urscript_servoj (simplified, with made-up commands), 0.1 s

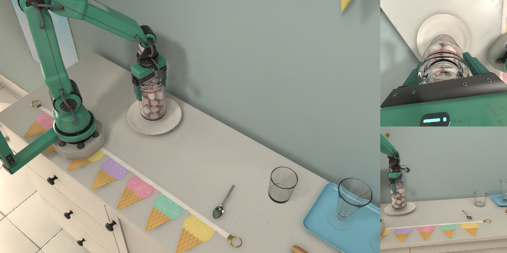R joints -62 -5 136 49 72, 129 244 140, 0 0 -100, -17 -98 0, 95. Camera 854 -459 1066, -41 52 -74, 79 62 0
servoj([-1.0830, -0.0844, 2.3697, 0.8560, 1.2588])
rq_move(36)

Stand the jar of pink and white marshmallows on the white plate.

servoj([-1.0823, -0.0541, 2.3868, 0.8085, 1.2579])
rq_move(63)
